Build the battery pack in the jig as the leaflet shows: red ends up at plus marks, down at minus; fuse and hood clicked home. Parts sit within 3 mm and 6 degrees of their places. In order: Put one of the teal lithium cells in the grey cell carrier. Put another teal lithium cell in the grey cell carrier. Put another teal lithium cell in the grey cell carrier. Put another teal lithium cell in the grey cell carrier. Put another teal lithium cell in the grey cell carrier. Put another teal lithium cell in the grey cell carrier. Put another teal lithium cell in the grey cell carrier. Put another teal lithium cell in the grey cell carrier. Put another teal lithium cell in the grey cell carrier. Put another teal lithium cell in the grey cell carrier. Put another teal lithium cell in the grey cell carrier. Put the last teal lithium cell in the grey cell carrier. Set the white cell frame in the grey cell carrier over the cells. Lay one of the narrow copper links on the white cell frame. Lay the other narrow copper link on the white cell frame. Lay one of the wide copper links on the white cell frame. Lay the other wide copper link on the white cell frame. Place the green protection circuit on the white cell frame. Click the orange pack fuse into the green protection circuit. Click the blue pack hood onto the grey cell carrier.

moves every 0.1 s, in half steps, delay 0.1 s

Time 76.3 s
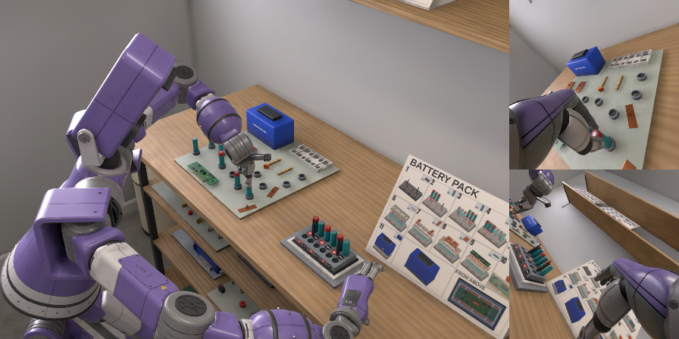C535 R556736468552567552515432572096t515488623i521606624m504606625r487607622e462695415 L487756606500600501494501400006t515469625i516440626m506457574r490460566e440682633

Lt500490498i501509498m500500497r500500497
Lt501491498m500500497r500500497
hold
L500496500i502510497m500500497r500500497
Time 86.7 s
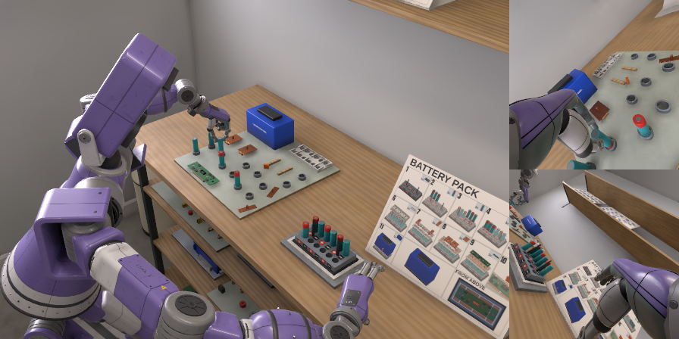C535 R556736468552567552515432572096t515488623i521606624m504606625r487607622e462695415 L462753669500600500404500471007t515470624i516441625m507456566r490459558e370704636

L532450444
L544456423500502500500
L550462412e528488513
L552468408500502500500e538486516
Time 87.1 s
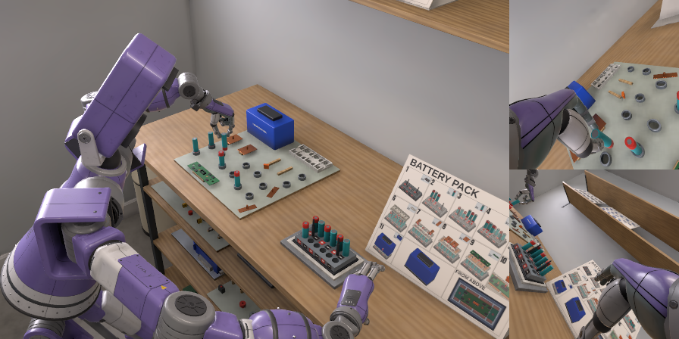C535 R556736468552567552515432572096t515488623i521606624m504606625r487607622e462695415 L468744659500600500404500472007t515470624i516441625m507456566r490459558e372703638

L554470405500502500500e544480517
L554474403e552474518
L554476403498502500500e563466519
L552480404e570464516
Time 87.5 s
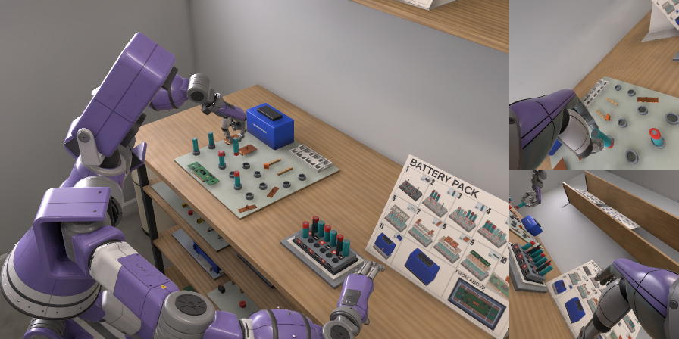C535 R556736468552567552515432572096t515488623i521606624m504606625r487607622e462694415 L479737640500600501404500472007t515470624i516441625m507456566r490459558e381699641

L552478404500504500500
L554476403
L554482403498502500500
L555478403498502500500
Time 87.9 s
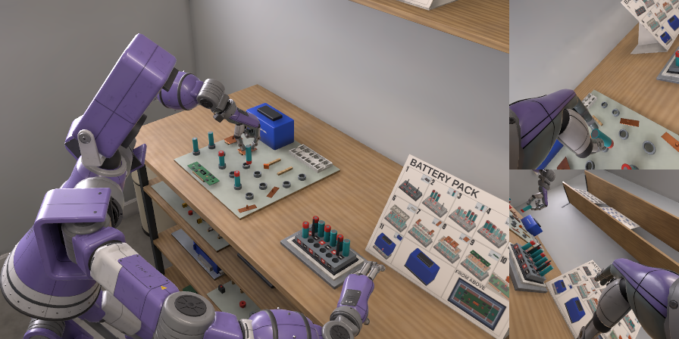C535 R556736468552567552515432572096t515488623i521606624m504606625r487607622e462695415 L491733617500600500403500474007t515470624i516441625m507456566r490459558e402688644

L554478405e599448483
L554478403500502500500
L554478405
L552480406498502500500
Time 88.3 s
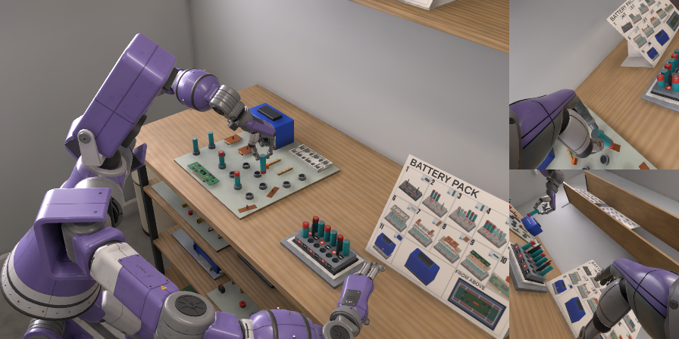C535 R556736468552567552516432572096t515488623i521606624m504606625r487607622e462695415 L501729600499600500403499475007t515470624i516441625m507456566r490459558e418680641

L554478403e595456451
L553482401500502500500e596458441
L552484404500502500500e587462436
L553490401
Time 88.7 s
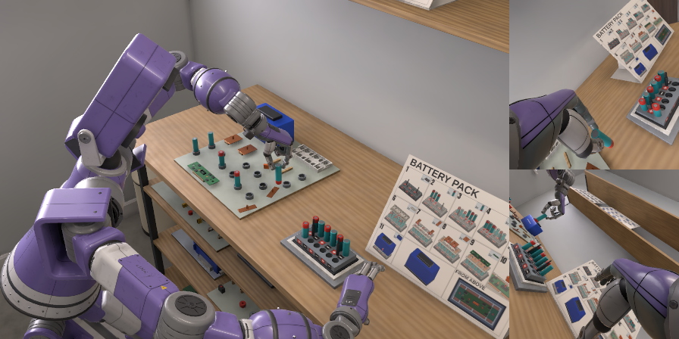C535 R556736468552567552516432572096t515488623i521606624m504606625r487607622e462695415 L512725580499600500403499476007t515470624i516441625m507456566r490459558e438671632

L554496403500502498500
L554510405
L552524410500502498500e570504422
L547548416e564514422
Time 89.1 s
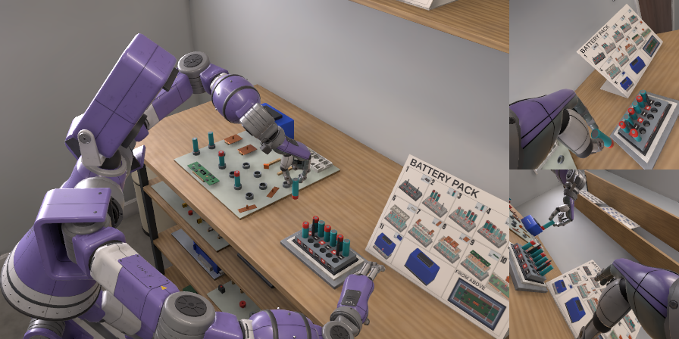C535 R556736468552567552516432572096t515488623i521606624m504606625r487607622e462695415 L523724560499600500403499478007t515470624i516441625m507456566r490459558e455667616

L538566429500502500500e553526434
L523578457e535538458
L512576479e523540475
L505560493e511528491
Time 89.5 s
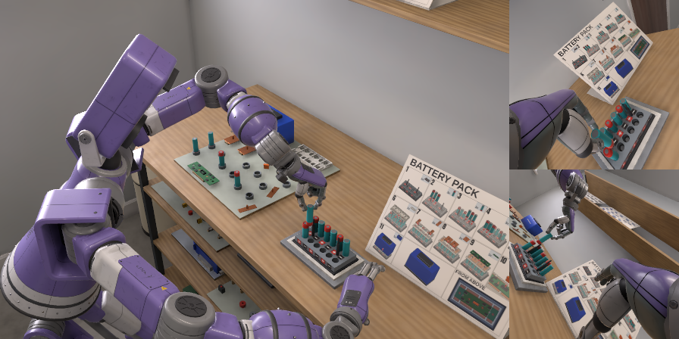C535 R556737468552567552516432572096t515488623i521606624m504606625r487607622e462695414 L531736545498600500402498478007t515470624i516441625m507456566r490459558e467672602

L502540500
L500524500
hold
hold
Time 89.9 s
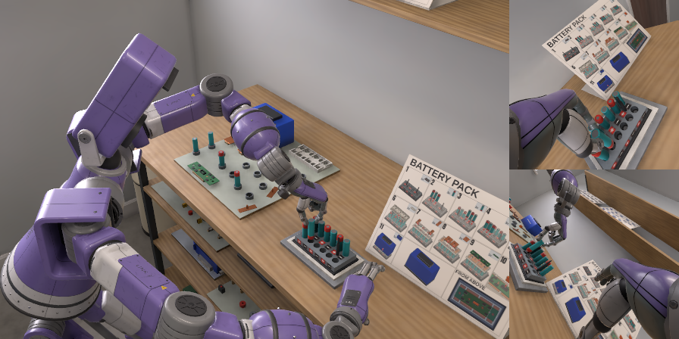C535 R556737468552567552515432572096t515488623i521606624m504606625r487607622e462695415 L532746544498600500402498478007t515470624i516441625m507456566r490459558e469677601

hold
L498502502500500498500
L498508502
L498516502
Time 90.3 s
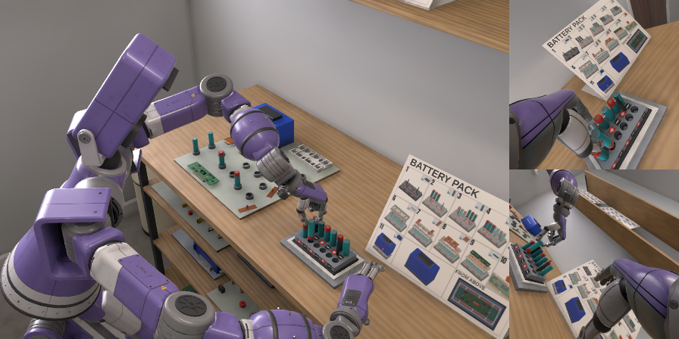C535 R556736468552567552515432572096t515488623i521606624m504606625r487607622e462695415 L532747544500600500402499479007t515470624i516441625m507456566r490459558e468677601

L500522502
L500526500
L500524500
L500514500
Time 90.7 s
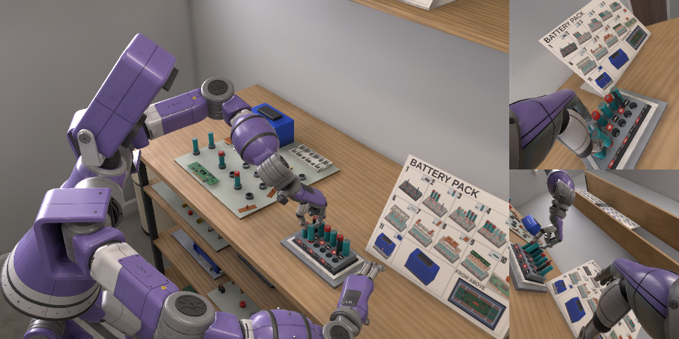C535 R556736468552567552516432572096t515488623i521606624m504606625r487607622e462695415 L532751544499600500402499479007t515470624i516441625m507456566r490459558e469679601

hold
L500500498
hold
Lt502494499i501505499m500500499r500499499
L500500500t500498500i500502500r500499500
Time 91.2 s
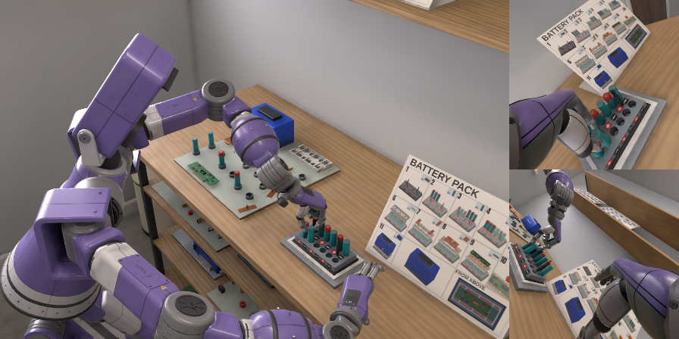C535 R556736468552567552515432572096t515488623i521606624m504606625r487607622e462695415 L532752544499600500402499479007t515470624i516441625m507456566r490459558e469680601

L500502500t500501500i500499500m500500501r500501500
Lt500501500m500500501r500501501
Lt500502499i500498499
Lt500502500i500498500
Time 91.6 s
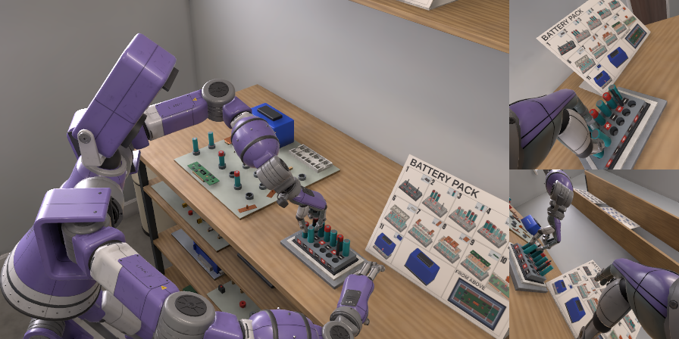C535 R556736468552567552515432572096t515488623i521606624m504606625r487607622e462695415 L532753544500600499402499479009t515471624i516439626m507456566r490459558e469681601

L500498500t500504500i500496500
L500488500t500502500i499494500m500500502r500500502
L498472502m499501505r500501505
L490454515m499501505r500501506
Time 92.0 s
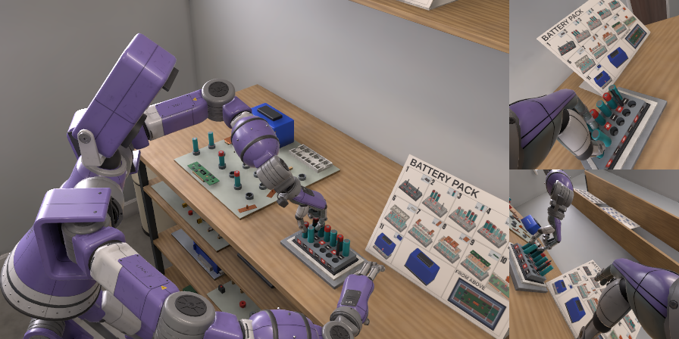C535 R556736468552567552515432572096t515488623i521606624m504606625r487607622e462695415 L532752544499600499402499479014t515475624i516435625m507456566r490459559e469680601

L478446533m500500505e476464533
L460450557500504500500m500500502r500500503
L446464575500508500500m500500502
L437478588500510502500m500500502
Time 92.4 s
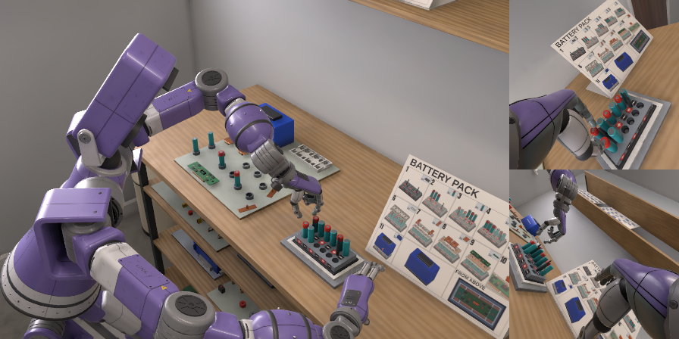C535 R556736468552567552515432572096t515488623i521606624m504606625r487607622e462695415 L526741553500600500402500480015t515474624i515432625m506457572r490460565e460674613

L436486592500512502500e416500590
Re500498500 L436494590500512502500e408504581
L434498592500510500500e398512578
L434504590500510500500
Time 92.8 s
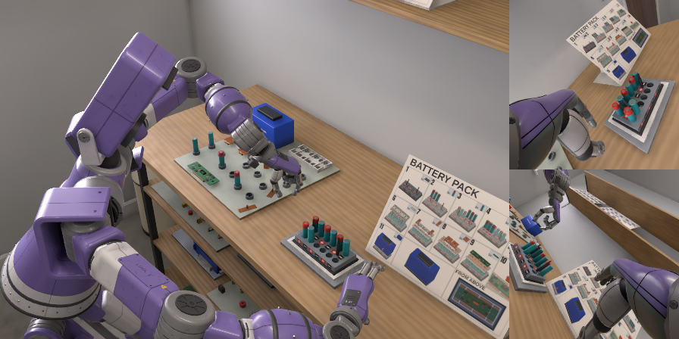C535 R556736468552567552515432572096t515488623i521606624m504606625r487607622e462695415 L514738569500600500401500487015t515474624i515432625m507457574r490460566e446674627

L436502590500510500500
L436506590502510502500
L434508592502512502500
L436508590500512502500
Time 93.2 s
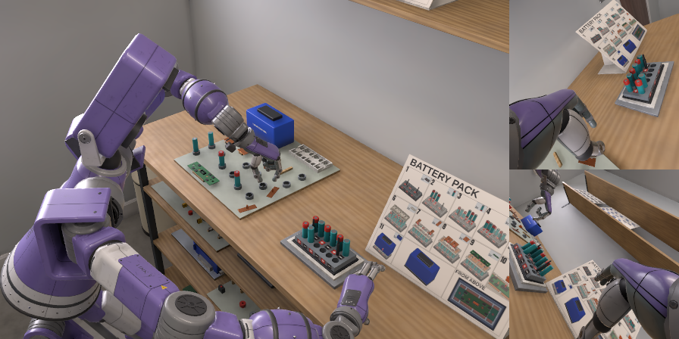C535 R556736468552567552515432572096t515488623i521606624m504606625r487607622e462695415 L498739590500600500400500496015t515474624i515432625m507457574r490460566e416683642

L436510590500510500500
L436516590500510500500
L437522588500510502500
L444528577500508502500e408546486
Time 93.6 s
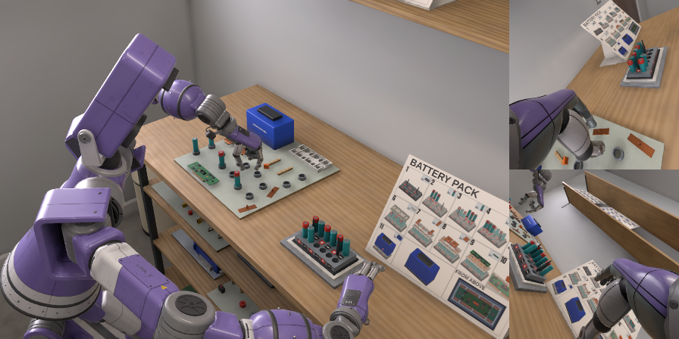C535 R556736468552567552515432572096t515488623i521606624m504606625r487607622e462695415 L487741606501600500400501503015t515474624i515432625m507457574r490460566e396691644

L457534561
L474536537
L490532515
L498520502
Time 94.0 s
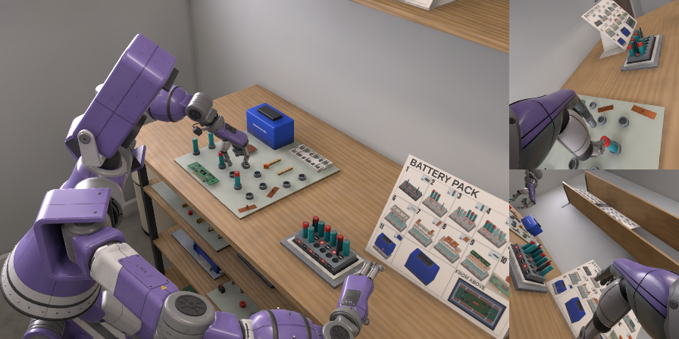C535 R556736468552567552515432572096t515488623i521606624m504606625r487607622e462695415 L477748619500600500400500506015t515474624i515432625m507457574r490460566e381698641

hold
hold
hold
L502514500t500497500i500505500
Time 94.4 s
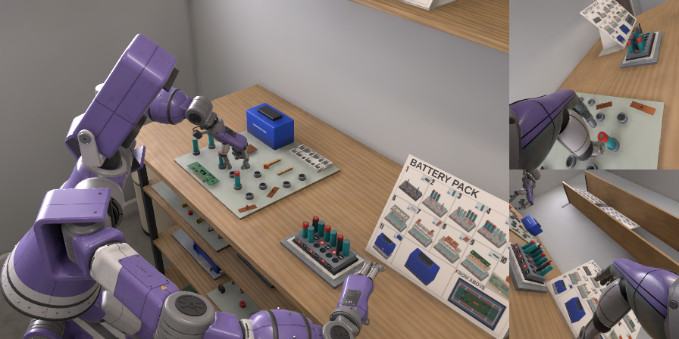C535 R556736468552567552515432572096t515488623i521606624m504606625r487607622e462695415 L477750619500600500400500506015t515474624i515432625m507457574r490460566e381698641

L504528498
L502530498t500497500i500505500
L500520500t500497500i501505500
L500512500i501505500
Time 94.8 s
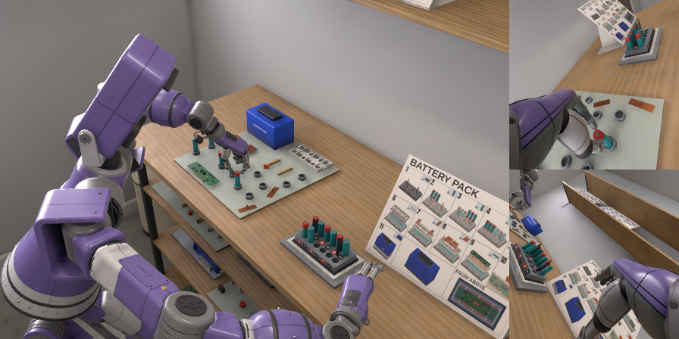C535 R556736468552567552516432572096t515488623i521606624m504606625r487607622e462695415 L478755619500600500400500506009t515471624i515438625m507457574r490460566e382698642

Lt500497501i501505500
Lt500499500i500502499
Lt500495499i500506498m500500498r500500498
Lt501493498i501506498m500500497r500500497
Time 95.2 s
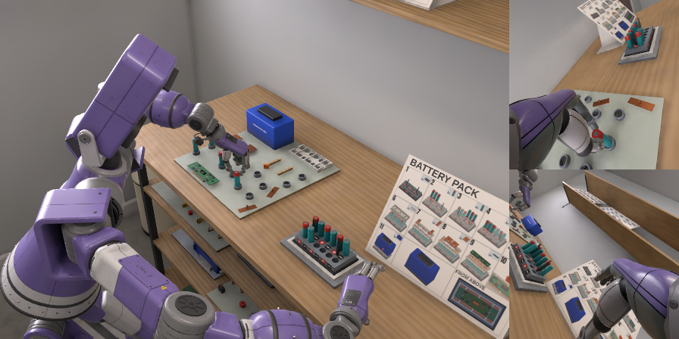C535 R556736468552567552515432572096t515488623i521606624m504606625r487607622e462695415 L478756619500600500400500506007t515471625i516440625m507457574r490460566e382697642

Lt501492498i501507498m500500497r500500497
Lm500500497r500500497
L500498500m500500497r500500497
L500494500m500500497r500500497
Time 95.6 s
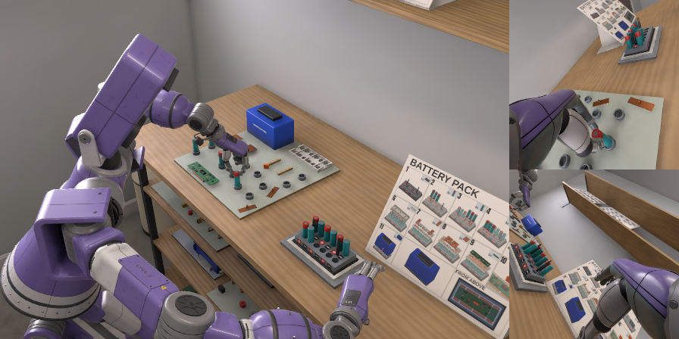C535 R556736468552567552515432572096t515488623i521606624m504606625r487607622e462695415 L478756619500600500400500506006t515470624i516441625m507456570r490460561e382697642

L500492500
L500492500m500500497r500499498
hold
hold
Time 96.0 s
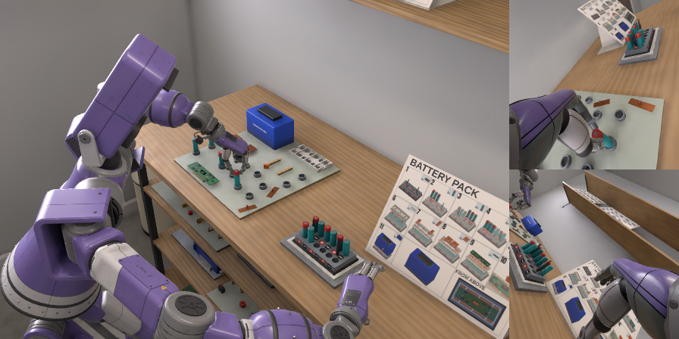C535 R556736468552567552515432572096t515488623i521606624m504606625r487607622e462695415 L478754619500600500400500506006t515470624i516441625m507456566r490459558e382697642

Lm500499498r500499499
L500498500
L502482498
L505464491e506506499
L521450471
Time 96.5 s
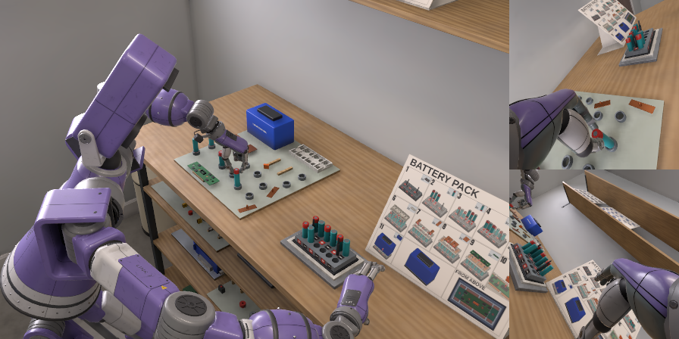C535 R556736468552567552515432572096t515488623i521606624m504606625r487607622e462695415 L478751618500600500400500506007t515470624i516441625m507455565r490458558e382698642

L537446450500498500500
L550450430500494500500
L559452419500492500500
L563458412500490500500
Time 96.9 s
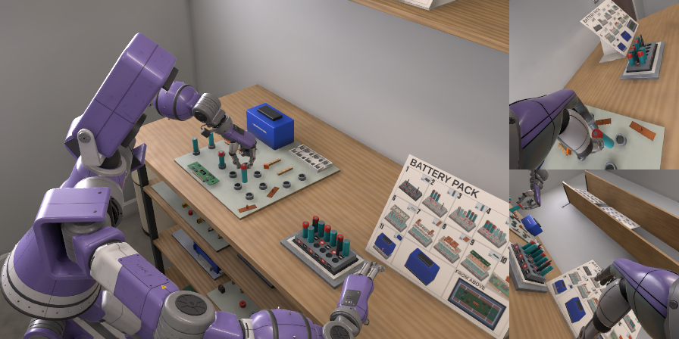C535 R556736468552567552515432572096t515488623i521606624m504606625r487607622e462695415 L486741608500600500400500503007t515470624i516441625m507455565r490458558e392693644

L563462414500490500500
L563464412500490500500
L562466410500490500500e619442464
L564468410500490498500e615444453
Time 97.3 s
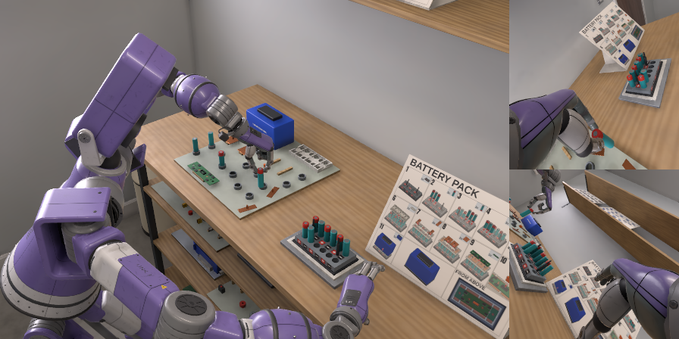C535 R556736468552567552516432572096t515488623i521606624m504606625r487607622e462695415 L499734590499600500400499496007t515470624i516441625m507455565r490458558e416681642

L564470410500490498500e610444441
L564470410500490500500
L563474412500490500500
L564478410498490498500
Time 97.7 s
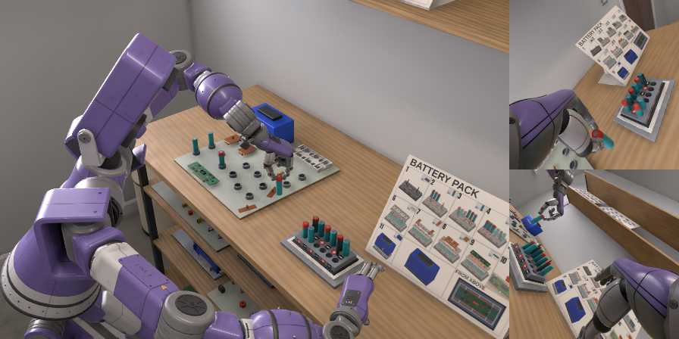C535 R556737468552568552516432572096t515488623i521606624m504606625r487607622e462695415 L512727571499600500401499489007t515470624i516441625m507455565r490458558e440670630

L564488410498490500500e583476414
L564498410500490500500e576480409
L562510410500492498500
L557536419500494498500
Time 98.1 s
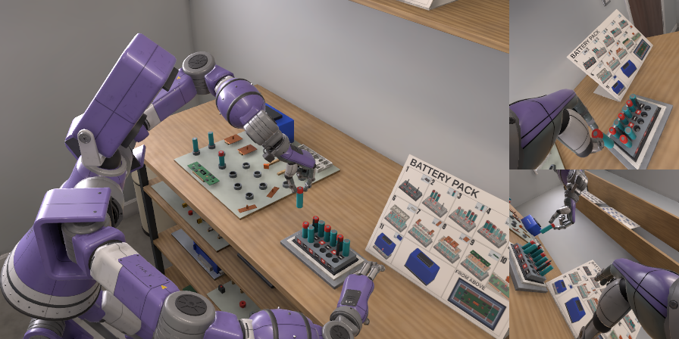C535 R556736468552567552516432572096t515488623i521606624m504606625r487607622e462695415 L527726550499600500402499481007t515470624i516441625m507455565r490458558e461665608

L551560432500496498500
L535576454
L518576478500498498500e524536467
L506562495
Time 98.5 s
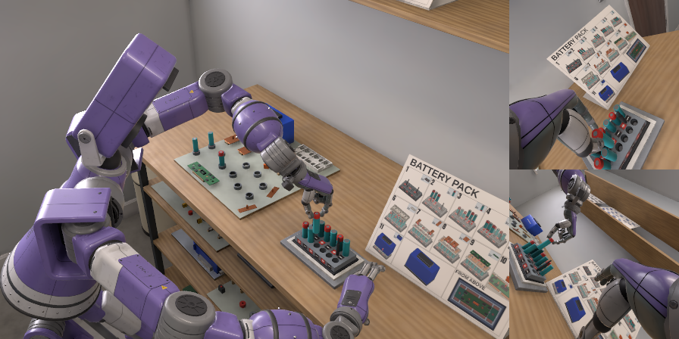C535 R556737468552568552516432572096t515488623i521606624m504606625r487607622e462695415 L535738540499600500402499479007t515470624i516441625m507455564r490458558e469671597

L500542500
L500520502
L500508502
hold
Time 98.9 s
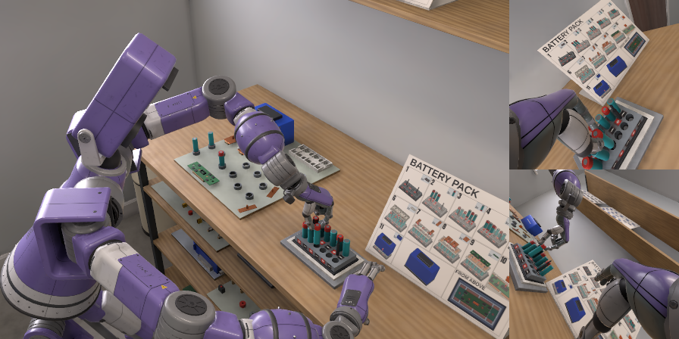C535 R556736468552567552515432572096t515488623i521606624m504606625r487607622e462695415 L535746539500600500402499478007t515470624i516441625m507455564r490458558e471675595

hold
L500504500
L500508500
L500512500
L500514502
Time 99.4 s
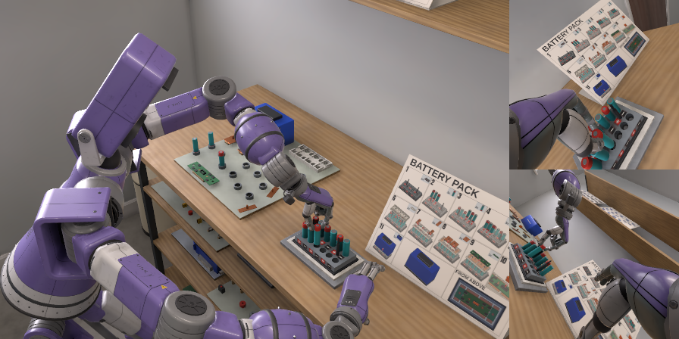C535 R556736468552567552515432572096t515488623i521606624m504606625r487607622e462695415 L535747539500600500402500478007t515470624i516441625m507455564r490458558e471676595

L500518502
L500518500
L500518500
L500514500
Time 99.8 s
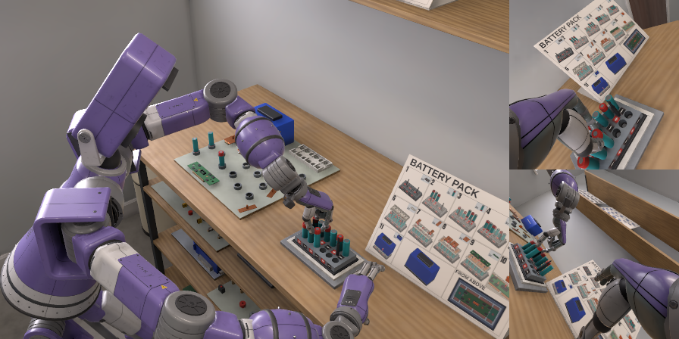C535 R556736468552567552515432572096t515488623i521606624m504606625r487607622e462695415 L535750540500600500402500478007t515470624i516441625m507455564r490458558e471679595

L500510500
hold
hold
hold
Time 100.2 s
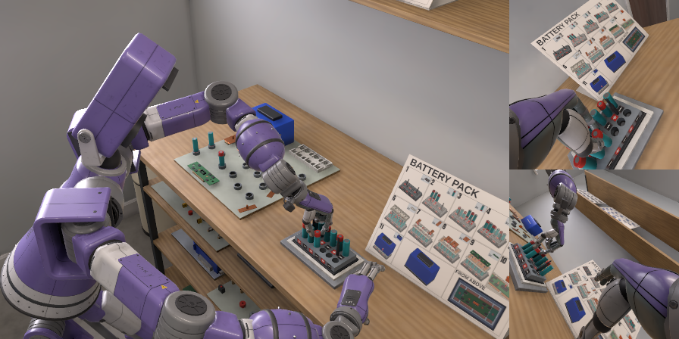C535 R556736468552567552515432572096t515488623i521606624m504606625r487607622e462695415 L535752540500600500402500478007t515470624i516441625m507455564r490458558e472679595

L500502500t500496499i500503499
Lt500499500i500501500
L500502500t500501500i500499500
Lt500502500i500499500
Lt500502500i500498500
L500498500t500503500i499497500
L500488500t500503500i499494500m500500502r500501503
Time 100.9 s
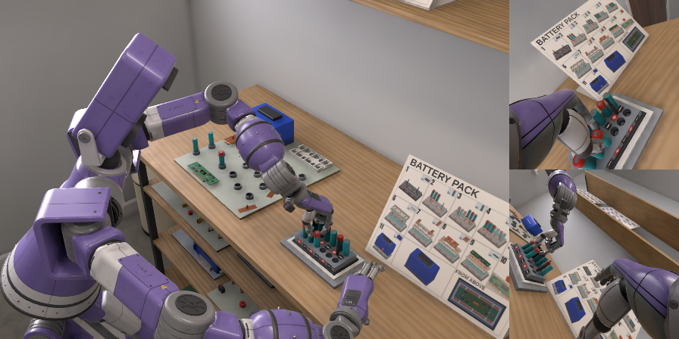C535 R556736468552567552515432572096t515488623i521606624m504606625r487607622e462695415 L535752540500600500402500478010t515472624i516439626m507455564r490458558e472680595

L498472502t500502500r500501505
L490454515m500502505r500501506e488468517
L478444533m499501504r500501505e476458537
L458450557i500499500
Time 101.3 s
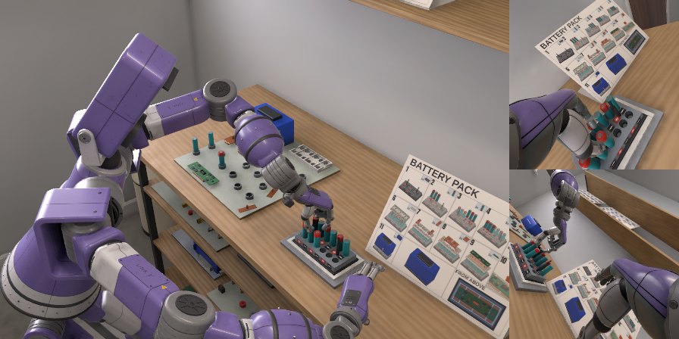C535 R556736468552567552515432572096t515488623i521606624m504606625r487607622e462695415 L535747541500600499402500478015t515474624i515433626m507456567r490459562e470676597

L444462577m500500502
L437476588m500500502r500500501
L436486590500498502500m500500502e431490584
L434492592m500500502e423496583
